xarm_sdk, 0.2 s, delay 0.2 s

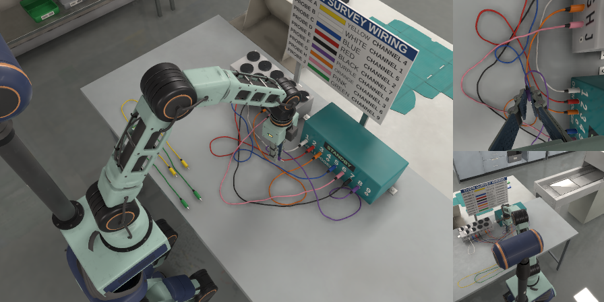R 526 -86 74, 0 -1 -100, 98 18 0, 10. Base. Camera -9 -526 1134, 33 43 -84, 78 -63 -2
arm.set_servo_cartesian([526.3, -86.1, 74.1, -179.9, 0.7, 100.4])
arm.set_gripper_position(63)
base.move(0.0, 0.0, 0.0)

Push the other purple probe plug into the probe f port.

arm.set_servo_cartesian([552.2, 11.7, 74.5, -180.0, 0.1, 136.5])
arm.set_gripper_position(2)
base.move(-0.1, 0.0, 0.0)
